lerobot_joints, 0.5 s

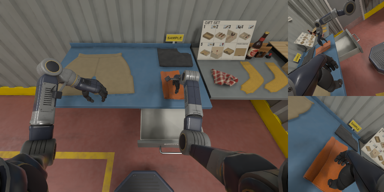R joints -6 38 14 61 -5 -61 -7, 657 -210 877, 0 -1 -100, 100 -1 0, 60, tips 15 9 124, 21 84 126, 4 84 126, -12 85 122, -27 87 109. L joints 46 44 -40 85 68 -106 -65, 474 237 994, 0 0 -100, -18 98 0, 37, tips 15 -21 124, 21 -72 125, 4 -73 125, -12 -73 122, -27 -75 110. Torso joints 654. Base. Head 0 53. Camera 109 1 1507, 60 0 -80, 0 -100 0
{"right_j1.pos": -5.9, "right_j2.pos": 37.9, "right_j3.pos": 14.0, "right_j4.pos": 60.8, "right_j5.pos": -4.8, "right_j6.pos": -60.7, "right_j7.pos": -6.7, "right_grip.pos": 62, "right_thumb_x.pos": 15.2, "right_thumb_y.pos": 9.2, "right_thumb_z.pos": 124.3, "right_index_x.pos": 21.4, "right_index_y.pos": 83.8, "right_index_z.pos": 125.7, "right_middle_x.pos": 3.7, "right_middle_y.pos": 84.0, "right_middle_z.pos": 125.5, "right_ring_x.pos": -12.2, "right_ring_y.pos": 84.8, "right_ring_z.pos": 121.9, "right_little_x.pos": -27.2, "right_little_y.pos": 86.9, "right_little_z.pos": 109.1, "left_j1.pos": 46.2, "left_j2.pos": 44.0, "left_j3.pos": -39.9, "left_j4.pos": 84.7, "left_j5.pos": 68.3, "left_j6.pos": -105.9, "left_j7.pos": -65.0, "left_grip.pos": 38, "left_thumb_x.pos": 14.9, "left_thumb_y.pos": -21.1, "left_thumb_z.pos": 124.1, "left_index_x.pos": 21.1, "left_index_y.pos": -72.4, "left_index_z.pos": 125.3, "left_middle_x.pos": 4.3, "left_middle_y.pos": -72.8, "left_middle_z.pos": 125.2, "left_ring_x.pos": -12.2, "left_ring_y.pos": -72.7, "left_ring_z.pos": 121.6, "left_little_x.pos": -27.2, "left_little_y.pos": -74.9, "left_little_z.pos": 109.5, "t1.pos": 653.9, "forward.pos": 0.0, "left.pos": 0.0, "turn_left.pos": 0.0, "pan.pos": 0.1, "tilt.pos": 52.6}

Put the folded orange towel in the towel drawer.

{"right_j1.pos": -5.8, "right_j2.pos": 37.6, "right_j3.pos": 14.0, "right_j4.pos": 60.0, "right_j5.pos": -4.7, "right_j6.pos": -59.5, "right_j7.pos": -6.7, "right_grip.pos": 62, "right_thumb_x.pos": 15.3, "right_thumb_y.pos": 9.2, "right_thumb_z.pos": 124.3, "right_index_x.pos": 21.4, "right_index_y.pos": 83.9, "right_index_z.pos": 125.7, "right_middle_x.pos": 3.8, "right_middle_y.pos": 84.0, "right_middle_z.pos": 125.5, "right_ring_x.pos": -12.1, "right_ring_y.pos": 84.9, "right_ring_z.pos": 122.0, "right_little_x.pos": -27.1, "right_little_y.pos": 86.9, "right_little_z.pos": 109.1, "left_j1.pos": 46.2, "left_j2.pos": 44.0, "left_j3.pos": -39.9, "left_j4.pos": 84.7, "left_j5.pos": 68.3, "left_j6.pos": -105.9, "left_j7.pos": -65.0, "left_grip.pos": 38, "left_thumb_x.pos": 15.0, "left_thumb_y.pos": -20.9, "left_thumb_z.pos": 123.9, "left_index_x.pos": 21.1, "left_index_y.pos": -72.8, "left_index_z.pos": 125.4, "left_middle_x.pos": 4.3, "left_middle_y.pos": -72.6, "left_middle_z.pos": 125.2, "left_ring_x.pos": -12.4, "left_ring_y.pos": -72.0, "left_ring_z.pos": 121.8, "left_little_x.pos": -27.1, "left_little_y.pos": -75.0, "left_little_z.pos": 109.5, "t1.pos": 653.8, "forward.pos": 0.0, "left.pos": 0.0, "turn_left.pos": 0.0, "pan.pos": 0.1, "tilt.pos": 52.6}
